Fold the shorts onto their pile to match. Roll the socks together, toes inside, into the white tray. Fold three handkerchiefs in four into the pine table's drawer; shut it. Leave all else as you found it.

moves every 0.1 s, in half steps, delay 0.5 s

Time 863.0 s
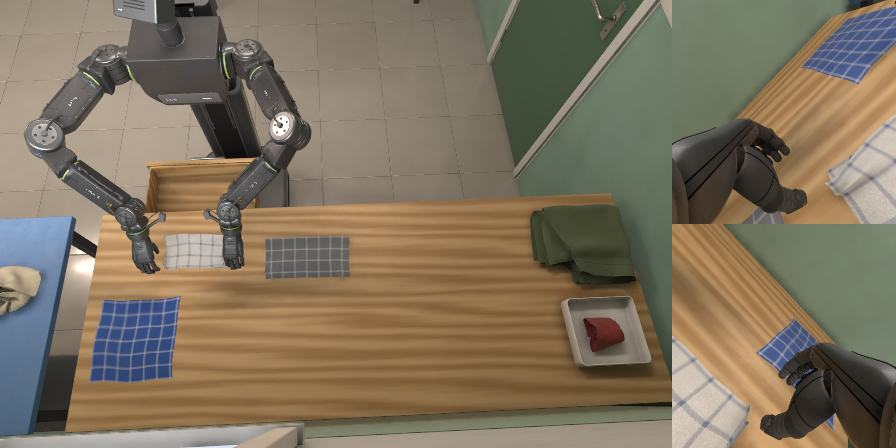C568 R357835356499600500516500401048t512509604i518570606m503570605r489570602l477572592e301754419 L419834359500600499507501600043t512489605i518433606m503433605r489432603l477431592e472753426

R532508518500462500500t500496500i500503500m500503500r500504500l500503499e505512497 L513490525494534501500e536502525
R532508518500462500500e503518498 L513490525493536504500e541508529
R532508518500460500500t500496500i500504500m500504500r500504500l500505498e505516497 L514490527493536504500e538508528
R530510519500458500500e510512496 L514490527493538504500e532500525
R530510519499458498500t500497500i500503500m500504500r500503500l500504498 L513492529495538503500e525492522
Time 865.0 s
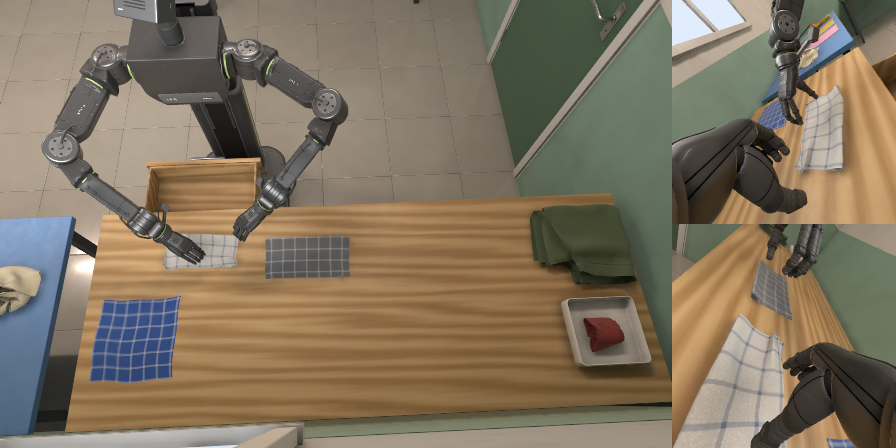C568 R380844368500600500591499459080t513493604i518586605m503586605r490586602l476585587e306766417 L429827381483598490581520555043t512489605i518433606m503433605r489432603l477431592e499759449

R504526507499470498500r500501500 L506494522496540512500
R501528506499484498500 L506496517496530509500
R500526504e517516501 L504496514499518506500
R498522504 L502498511499512503500
R499516503 L501498509
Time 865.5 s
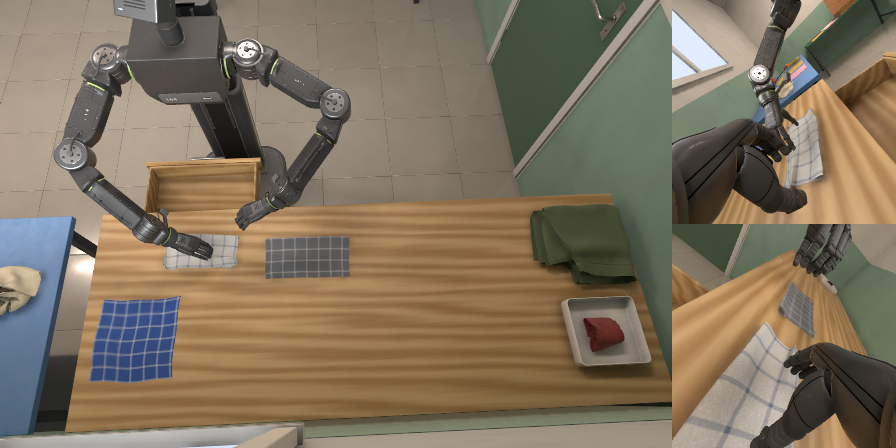C568 R384849370501600500599499487080t513490603i518589604m503589605r489590602l476587586e309776418 L432826388472596493592529527043t512489605i518433606m503433605r489432603l477431592e503767456

R498514501 L500500504500506500500
R498510501 L500498504
R498508501
L499498503500502500500
hold
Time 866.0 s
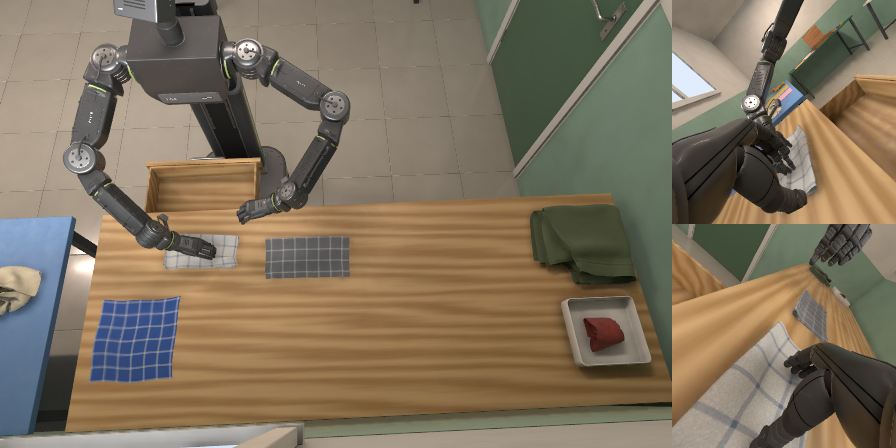C568 R384854371502600500600498497080t513490603i518589604m503589605r489590602l476587586e313782418 L433825391466594496593534510043t512489605i518433606m503433605r489432603l477431592e502770456

hold
hold
hold
Rm501500500
L496498500
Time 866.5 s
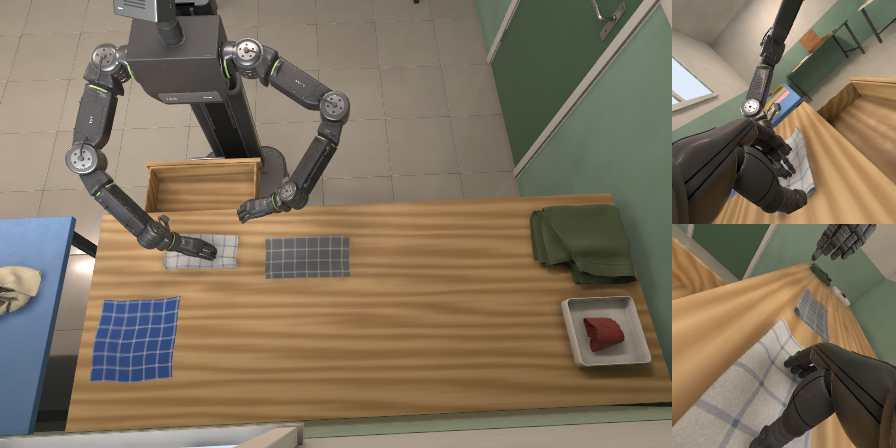C568 R384856371502600499600498497080t513489603i518589604m503590605r489590602l476587586e314783419 L433825392466594497594534507043t512489605i518433606m503433605r489432603l477431592e502771455

hold
hold
Rm500501500
hold
Rt499501500
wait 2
